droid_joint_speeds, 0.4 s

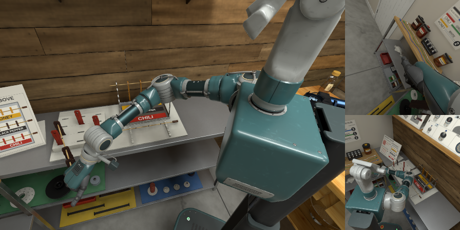R joints 69 12 -93 82 66 -43 1, 526 177 82, 8 -1 -100, 31 95 1, 0, tips 54 100 78, 23 47 56, 5 45 53, -12 42 47, -29 43 47. Torso joints 758. Base. Camera 146 370 760, 23 -71 -67, -93 -37 7

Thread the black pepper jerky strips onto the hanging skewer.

[-0.03, -0.02, 0.00, -0.13, 0.10, 0.06, -0.18, 1.00, 0.000, 0.000, 0.000, 0.000, 0.000, 0.000, 0.000, 0.000, 0.000, 0.000, 0.000, 0.000, 0.000, 0.000, 0.000, 0.000, 0.000, 0.000, 0.000]
